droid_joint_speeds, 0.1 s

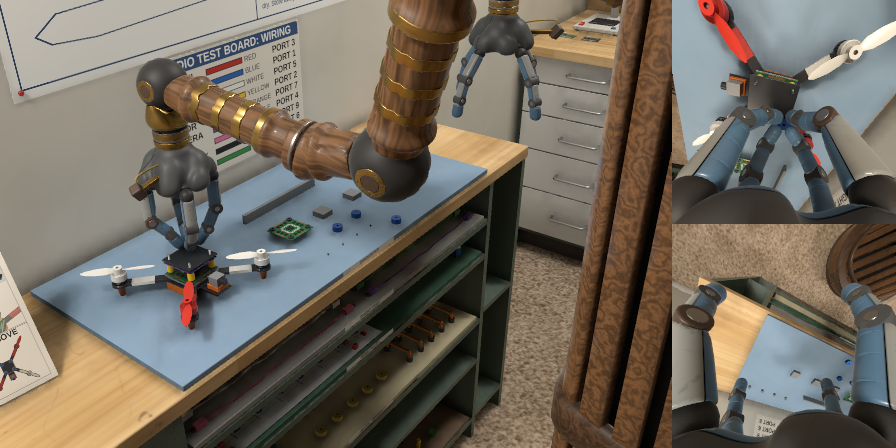R joints 71 46 -89 105 47 -101 -60, 602 -354 1061, 0 0 -100, 0 100 0, 195, tips 0 -110 179, 109 0 179, 0 109 179, -109 0 179. L joints -24 19 47 89 -13 -102 -125, 634 357 955, 0 -1 -100, 18 98 -1, 14, tips 0 17 179, 17 1 178, 2 -17 179, -18 -2 178. Torso joints 632. Base. Camera -449 736 1598, 73 -47 -49, -55 -83 -3

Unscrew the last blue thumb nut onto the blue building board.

[0.00, 0.01, 0.02, 0.02, 0.01, -0.02, 0.01, 0.00, 0.000, 0.000, 0.000, 0.000, 0.000, 0.000, 0.000, 0.000, 0.000, 0.000, 0.000, 0.000, -0.37, 0.18, 0.57, 0.02, -0.24, 0.02, 1.71, 1.00, 0.000, 0.000, 0.000, 0.000, 0.000, 0.000, 0.000, 0.000, 0.000, 0.000, 0.000, 0.000, -0.013, 0.000, 0.000, 0.00]
